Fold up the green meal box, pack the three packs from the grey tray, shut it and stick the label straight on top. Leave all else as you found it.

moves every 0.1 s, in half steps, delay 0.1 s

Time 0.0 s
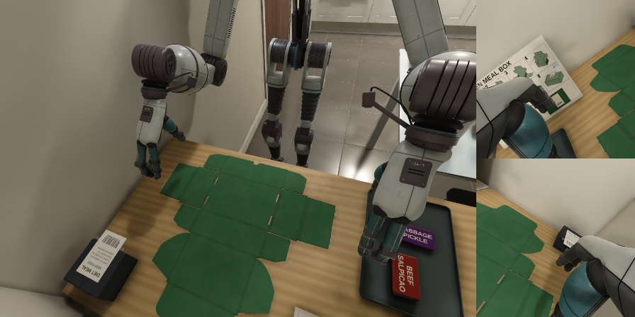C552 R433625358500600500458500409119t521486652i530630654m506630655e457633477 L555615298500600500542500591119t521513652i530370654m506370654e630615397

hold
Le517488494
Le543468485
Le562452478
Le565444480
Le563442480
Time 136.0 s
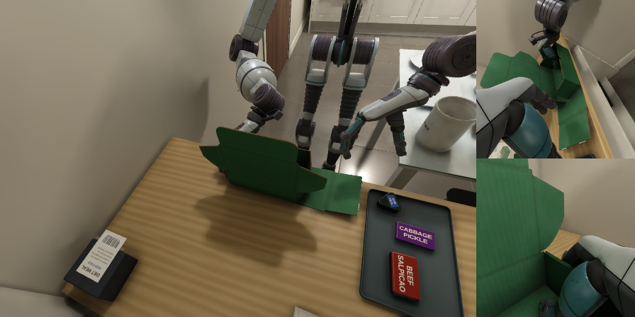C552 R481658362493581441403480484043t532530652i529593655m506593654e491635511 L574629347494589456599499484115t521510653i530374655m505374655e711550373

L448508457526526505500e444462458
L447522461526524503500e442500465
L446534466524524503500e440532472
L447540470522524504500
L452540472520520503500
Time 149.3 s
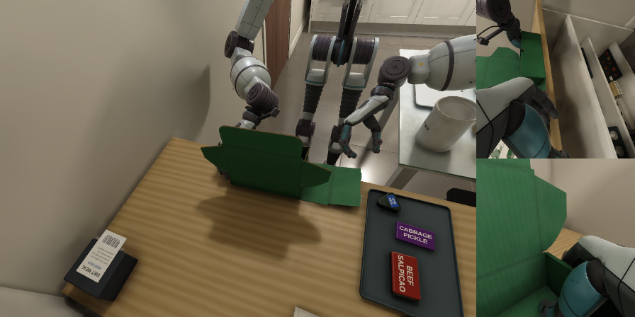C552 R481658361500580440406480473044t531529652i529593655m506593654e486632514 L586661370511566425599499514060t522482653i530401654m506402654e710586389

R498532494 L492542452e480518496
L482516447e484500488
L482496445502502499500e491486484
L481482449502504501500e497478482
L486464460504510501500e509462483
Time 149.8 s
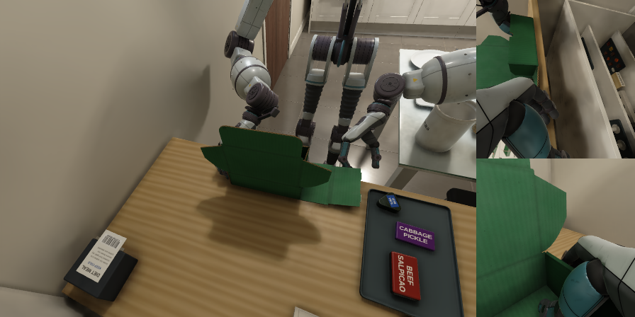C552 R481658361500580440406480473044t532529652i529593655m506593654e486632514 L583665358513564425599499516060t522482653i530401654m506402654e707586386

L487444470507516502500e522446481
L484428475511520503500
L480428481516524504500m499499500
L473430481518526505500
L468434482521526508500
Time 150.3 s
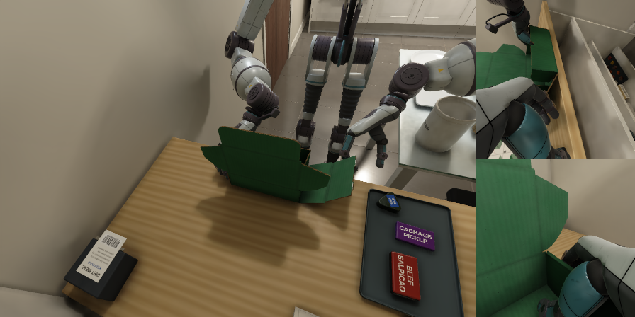C552 R481658361499580440406480474044t533529652i529593655m506593654e487633514 L578649354498571430600501498060t522482653i530401654m506402654e712571381

L459436483525524507500
L454440485529524506500e486418460
L445446483531524505500m499498501
L441454484533522505500
L441462484534518501500
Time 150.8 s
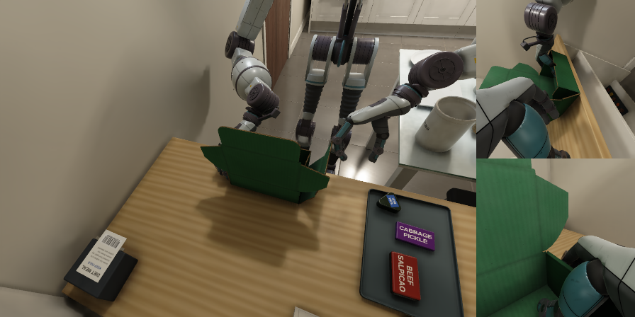C552 R481658361499580440406479474044t533529652i529593655m506593654e487633514 L566635351481584449597509478061t522482653i530401654m505401655e708552372

L442468486532514497500
L447474489530512495500
L453482491524508497500m500500499
L462488490520506496500m501500499e427412465
L467494493518506497500m501500499e426416470
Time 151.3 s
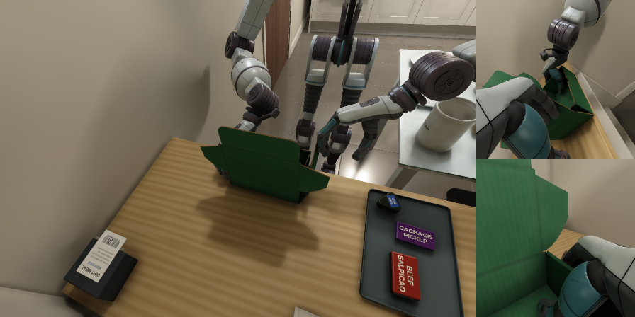C552 R481658361499580440406479474044t533529652i529593655m506593654e487633514 L555629351479593471595513472060t522482653i530401654m505401654e691531361

L464492490518506497500m501500500e430432475
L452498493518506497500e444486481
L439498497516508497500e451524483
L437504504506506498500e452528485
L443510504496502499500e450514486
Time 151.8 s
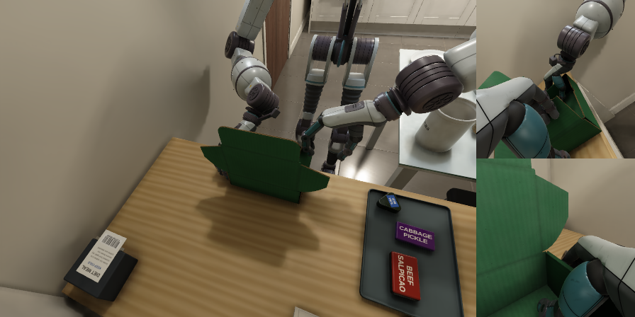C552 R481658361499580440406479474044t533529652i529593655m506593654e487633514 L543628351479596483593515468060t522482653i530401654m506402654e677526356

L463508503
L483506499
Li500498501
Li500497501
hold
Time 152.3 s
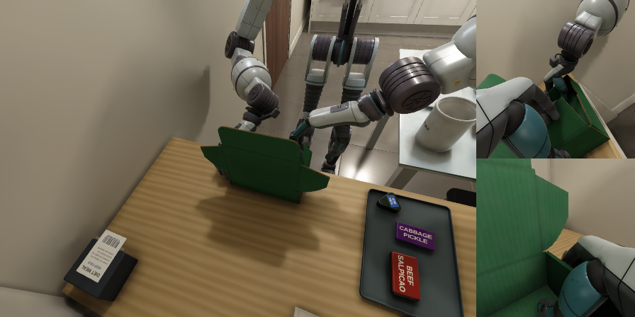C552 R481658361499580440406479474044t533529652i529593655m506593654e487633514 L539628351479596480594514468059t522482653i530404655m506402654e672527355

R499532498 L489508491498502501500
R499534498 L476516482494506500500i500497500
L464526475487508500500i500496500
L457532475484506501500e465532494
L458540479480502502500e476554497
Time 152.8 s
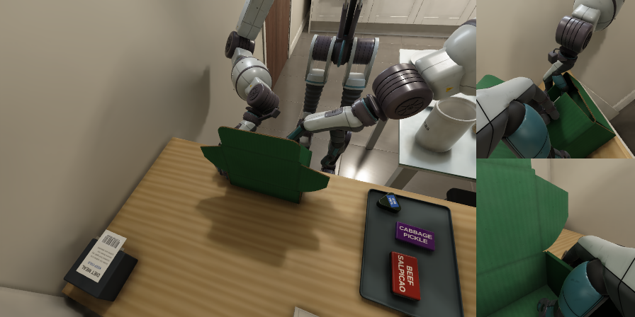C552 R481658361499580440406479474044t534530652i529593655m506594654e487633514 L533632348477594474592512462060t522482653i530402655m506402654e667530353

R499534496 L463546482478498502500
L469548480476498505500
R499534496 L477546478476498505500
L486536481480498504500
L492522488i499500500
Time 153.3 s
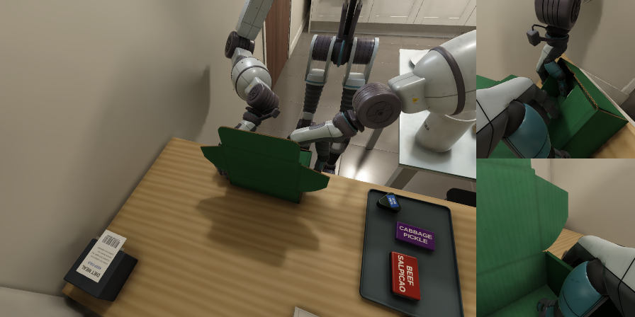C552 R481658361499580440406479474044t534530652i529593655m506594654e487633514 L527642344475587458592507461061t522482653i530399655m506402654e666549355

Li499501500
Li500502500
hold
L497506497t500498500m500501500
L493516498t500495500i501504500m500505500
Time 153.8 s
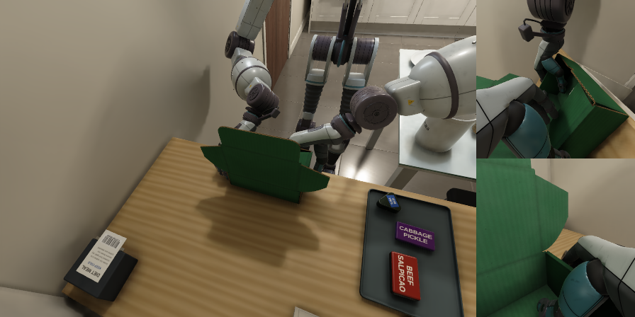C552 R481658361499580440406479474044t534529652i529593655m506594654e487633514 L526642343475586456592507462061t522482653i529400655m506402654e666551355

L487528500498500501500i500505500
L489534497t500496500i500505500m500505500
L496534493t500501500i500505500m500505500
L500530492498500501500i500501500m500505500
L502532491m500505500
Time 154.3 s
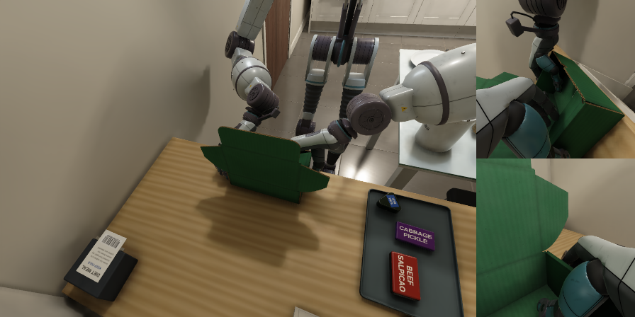C552 R481658361499580440406479474044t534530652i529593655m506594654e487633514 L525648343474586455592507462051t521480653i529406655m506410654e665557357

L503528491496498501500i500498500m500505500
L503524489m500505500
L503524491m500505500
L501520489498500501500t500494500i500504500m500501500
L503520491498500501500t500493499
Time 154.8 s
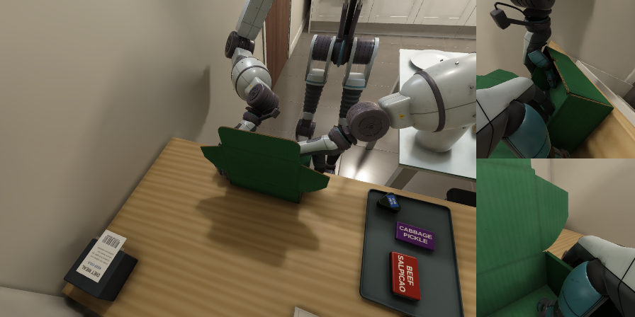C552 R481658361499580440406479474044t534529652i529593655m506594654e487633514 L527653342474584453592507462048t522479653i529405655m506415654e667562358

L503514491498500501500
L504508493499500502500t500494499i500504499m500503499
L504506493502500506500
L506506492504500507500
L508504491504500507500t500498500i500504500m500503500
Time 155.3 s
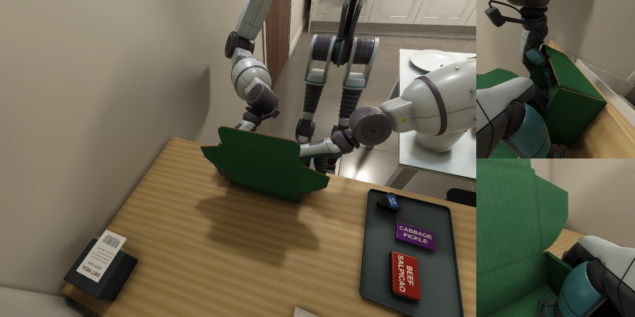C552 R481658361499580440406479474044t534529652i529593655m506593654e487633514 L528655341471583453592511462038t522471652i529409654m506415654e669565359

L508504491502500506500t500498500m500504500
L506504492502500506500t500497500i500504500m500504499
L504504493504500507500t500495500i500505500m500506499
L504504493504500507500t500494499i500506499
Lt500494499i500506499m500507499
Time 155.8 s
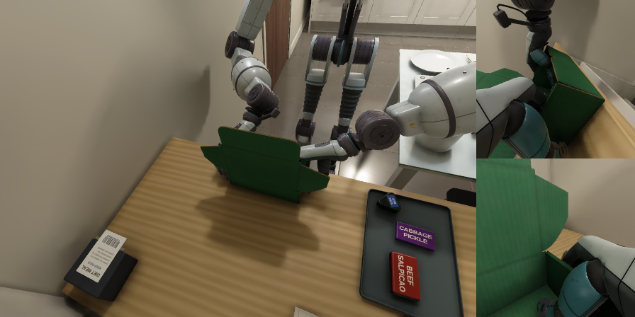C552 R481658361499580440406479474044t534529652i529593655m506593654e487633514 L529655340466583455591517462029t522466652i529415654m506417655e672566360

Lt500493499i500506499m500507498
Lt500494499i500506499m500507498
Lt500494499i500506499m500507498
Lt501493498i500507499m500508498
Lt501491498m500508498
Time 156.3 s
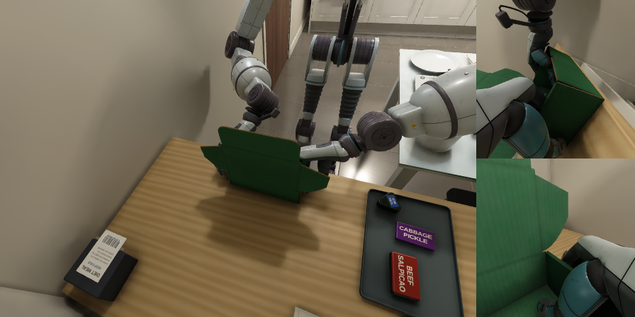C552 R481658361499580440406479474044t534529652i529593655m506593654e487633514 L529655340465582455591517462020t522461652i529419654m506421655e673566361

Lt501490498i500508499m500508498
Lt501489497i500508498m500509497
Lt501487497i500509498m500510497
L498506494499498498500t501486496i500510497
L494510495498498494500t501485496i500511497m501511497
L493514496497498490500t501484495m501511496
L491518497497500490500t502482495i500511497
